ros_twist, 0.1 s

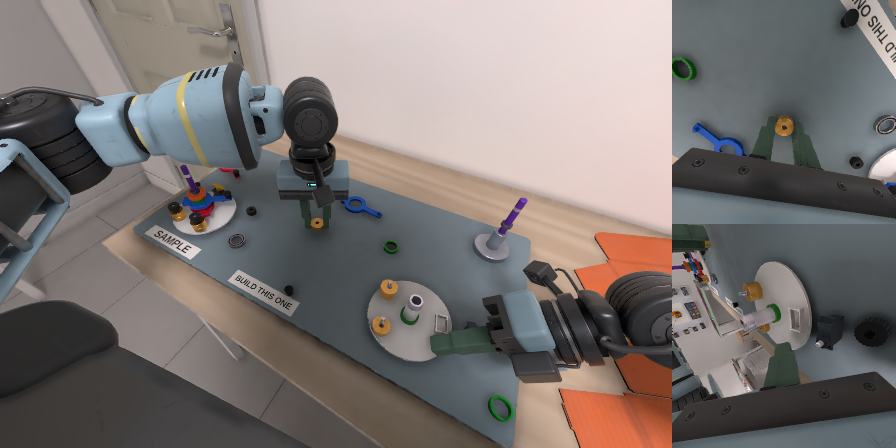R 387 -51 45, -19 75 -63, 16 -61 -77, 0. L 531 196 42, 0 0 -100, -37 93 0, 23. Base. Head 22 47. Camera 217 30 413, 63 26 -73, 38 -93 0

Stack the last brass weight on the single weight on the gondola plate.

right_twist: {linear: {x: 0.000, y: 0.000, z: 0.000}, angular: {x: 0.00, y: 0.00, z: 0.00}}
right_gripper: {position: 0.000}
left_twist: {linear: {x: -0.129, y: -0.154, z: 0.107}, angular: {x: 0.00, y: -0.01, z: -0.16}}
left_gripper: {position: 0.017}
cmd_vel: {linear: {x: 0.000, y: 0.000}, angular: {z: 0.00}}
head: {pan: 0.00, tilt: 0.00}
